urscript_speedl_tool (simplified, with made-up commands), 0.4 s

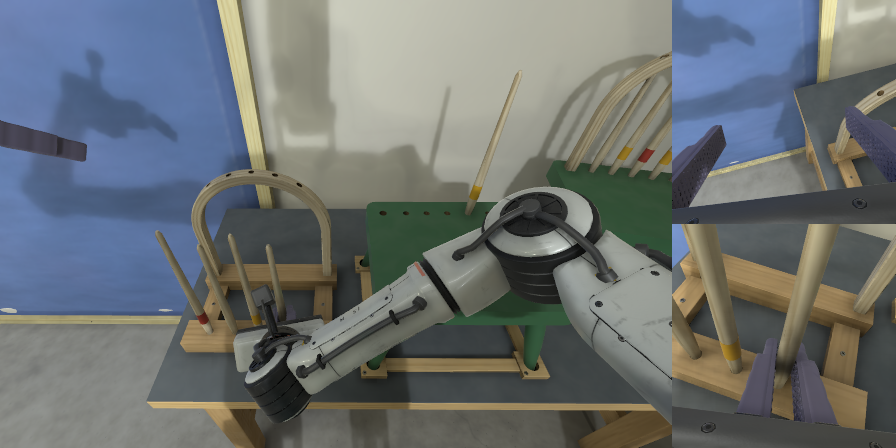R -102 530 330, -15 66 74, 98 0 21, 15. L -413 202 378, 10 65 76, 99 0 -14, 128. Base. Head 0 42. Camera 603, 0 67 74, 100 0 0

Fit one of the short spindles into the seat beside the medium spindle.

right: speedl(in_tool([0.044, 0.000, -0.041, 0.00, 0.00, 0.00]), a=5)
right: rq_move(255)
left: speedl(in_tool([0.000, 0.000, 0.000, 0.00, 0.00, 0.00]), a=5)
left: rq_move(0)
set_base([0.000, 0.000, 0.000])
set_head([0.00, 0.00])
